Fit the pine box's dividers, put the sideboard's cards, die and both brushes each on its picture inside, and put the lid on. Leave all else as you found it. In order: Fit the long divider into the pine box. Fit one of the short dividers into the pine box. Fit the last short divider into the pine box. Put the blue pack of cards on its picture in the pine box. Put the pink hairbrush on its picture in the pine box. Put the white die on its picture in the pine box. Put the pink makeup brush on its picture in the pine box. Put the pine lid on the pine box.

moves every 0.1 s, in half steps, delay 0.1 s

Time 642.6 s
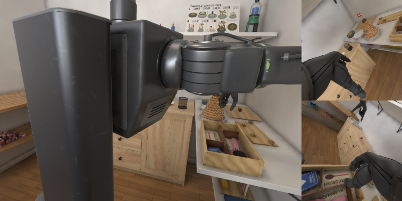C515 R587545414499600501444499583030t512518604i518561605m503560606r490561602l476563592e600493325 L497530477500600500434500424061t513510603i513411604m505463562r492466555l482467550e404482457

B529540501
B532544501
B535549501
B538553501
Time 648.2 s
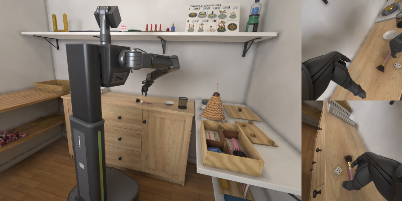C515 R484579591500600498449501586029t513511604i513568605m505537562r492534555l482533550e533504515 L444531614500600500436500423061t513510603i513411604m505463562r492466555l482467550e353483591

R484534510
R496518501
hold
hold
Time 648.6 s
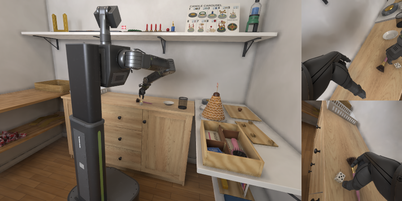C515 R479586594500600499449501586029t513511604i513568605m505537562r492534555l482533550e528509519 L444531614500600500436500423061t513510603i513411604m505463562r492466555l482467550e353483591

hold
R499510496
R497520494
R499534493
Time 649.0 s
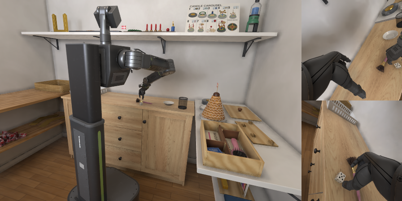C515 R479587594500600499449501586029t513511604i513568605m505537562r492534555l482533550e528509519 L444531614500600500436500423061t513510603i513411604m505463562r492466555l482467550e353483591

R499540493503500500500
R499544493
R499544496e487526501
R499540496e484520507
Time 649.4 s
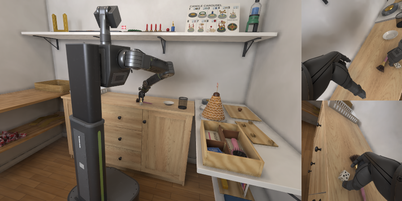C515 R479593594500600500449500586029t513511604i513568605m505537562r492534555l482533550e527513519 L444531614500600500436500423061t513510603i513411604m505463562r492466555l482467550e353483591

R499534496e486518505
R499524496
R500512497
hold
